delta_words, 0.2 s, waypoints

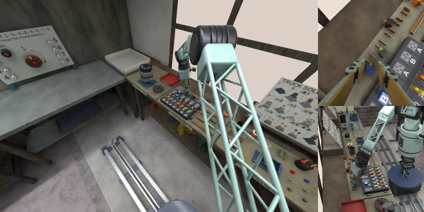R 280 674 801, 33 94 -8, -30 2 -95, 41. Base. Camera 710, 0 74 67, 100 0 0

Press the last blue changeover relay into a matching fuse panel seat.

R down 8 tipaway 0 B500500500
